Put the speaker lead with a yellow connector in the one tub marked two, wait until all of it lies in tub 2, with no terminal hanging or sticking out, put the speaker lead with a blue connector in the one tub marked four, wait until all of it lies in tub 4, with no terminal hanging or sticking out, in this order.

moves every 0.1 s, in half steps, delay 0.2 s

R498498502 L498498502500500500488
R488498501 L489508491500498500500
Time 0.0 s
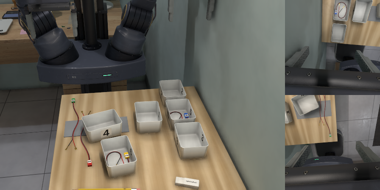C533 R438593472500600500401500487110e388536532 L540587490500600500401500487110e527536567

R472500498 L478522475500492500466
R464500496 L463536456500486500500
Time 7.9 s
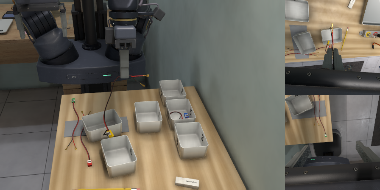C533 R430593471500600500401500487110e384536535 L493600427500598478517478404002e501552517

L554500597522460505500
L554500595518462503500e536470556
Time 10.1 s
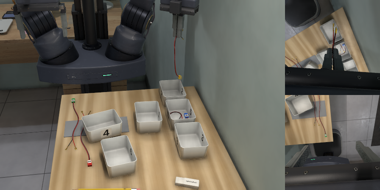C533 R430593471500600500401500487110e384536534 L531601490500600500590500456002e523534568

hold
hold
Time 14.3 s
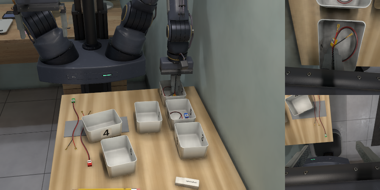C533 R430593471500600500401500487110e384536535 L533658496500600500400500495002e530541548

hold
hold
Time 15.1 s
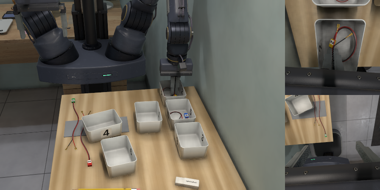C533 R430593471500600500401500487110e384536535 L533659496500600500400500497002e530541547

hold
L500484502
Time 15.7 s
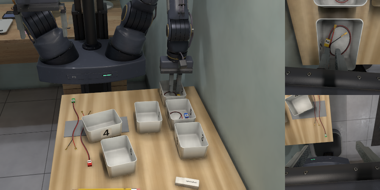C533 R430593471500600500401500487110e384536535 L533655496500600500400500497012e530540551

L498448500
L500470502
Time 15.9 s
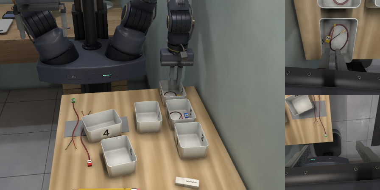C533 R430593471500600500401500487110e384536535 L533648496500600500400500497012e529538556

hold
hold
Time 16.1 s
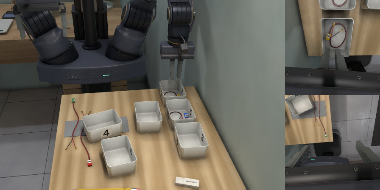C533 R430593471500600500401500487110e384536535 L533642496500600500400500497012e528537560

hold
hold
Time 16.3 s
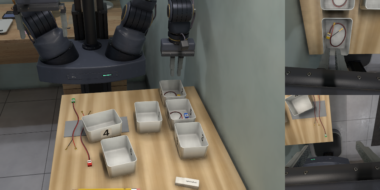C533 R430593471500600500401500487110e384536534 L533640496500600500400500497012e528537561

L498498502
hold
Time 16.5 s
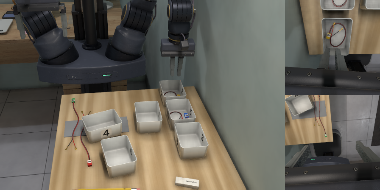C533 R430593471500600500401500487110e384536534 L533640496500600500400500497012e528537560

L498500500
hold
hold
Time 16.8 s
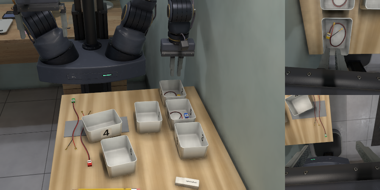C533 R430593471500600500401500487110e384536534 L533640496500600500400500497012e528537561

L500498498498498500500
L501494480498486500500
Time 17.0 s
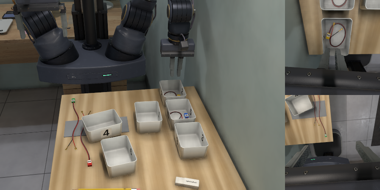C533 R430593471500600500401500487110e384536535 L532641496500600500400500497012e528537560

L503492458500472500500
L504496434500458500500
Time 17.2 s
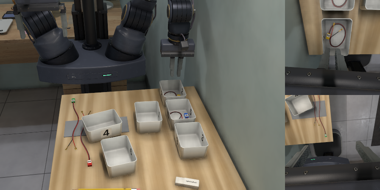C533 R430593471500600500401500487110e384536535 L532640496500600500400500497012e528537560

L507504417500448500500
L507512415500446500500
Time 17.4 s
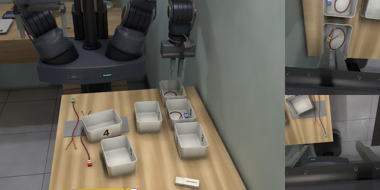C533 R430593471500600500401500487110e384536535 L533640491500600500401500487012e528538557

L505518424500450498500
L504518442500462498500
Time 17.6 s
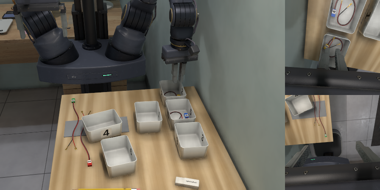C533 R430593471500600500401500487110e384536534 L534640482500600500405500468012e528540548

L502512462498476500500
L501506484498488500500
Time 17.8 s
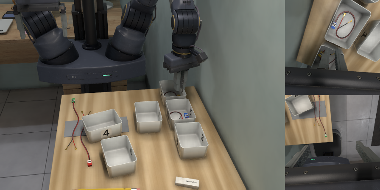C533 R430593471500600500401500487110e384536535 L534642474500600501413500450012e526543540

hold
hold
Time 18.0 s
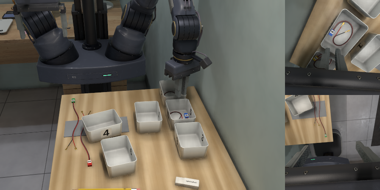C533 R430593471500600500401500487110e384535535 L535644469500600500419500442012e526545536

hold
hold
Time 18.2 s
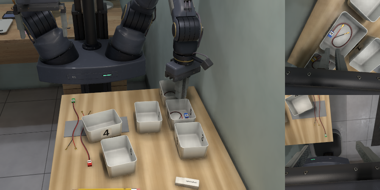C533 R430593471500600500401500487110e384535535 L535644468500600500420500440012e526545535

L498520500500506500500
L498542498500512500500
L498552498
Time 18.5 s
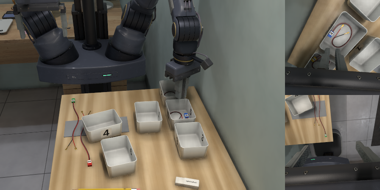C533 R430593471500600500401500487110e384535535 L535644468500600500420500440012e526545535

L500554502
L500544504
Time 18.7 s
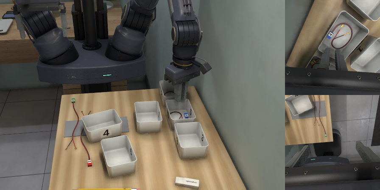C533 R430593471500600500401500487110e384536535 L535649468500600500417500444012e526547533

L498534502
L498526502
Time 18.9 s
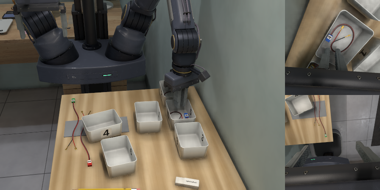C533 R430593471500600500401500487110e384536535 L535655468500600500417500445012e527549530

L500520502
L500512502
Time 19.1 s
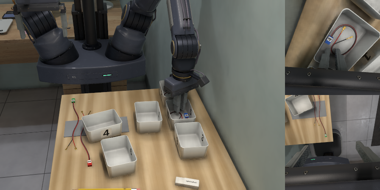C533 R430593471500600500401500487110e384535535 L534659468500600500417500445012e527550528

hold
L498500502500502500497
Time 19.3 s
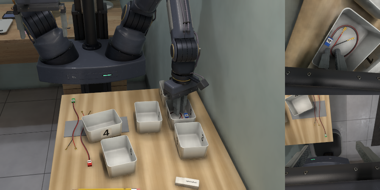C533 R430593471500600500401500487110e384535535 L535662468500600500417500445012e527551526

hold
L498500502500500500500
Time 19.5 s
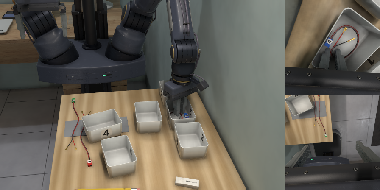C533 R430593471500600500401500487110e384535535 L535662468500600500417500445012e527551526

L500500502500500500497
hold
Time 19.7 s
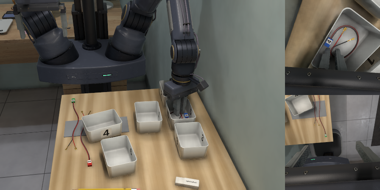C533 R430593471500600500401500487110e384535535 L534662468500600500416500445009e527551526

hold
hold
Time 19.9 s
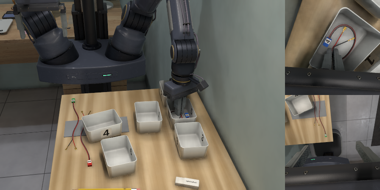C533 R430593471500600500401500487110e384535535 L534662468500600500416500445003e527551526

hold
L500474502
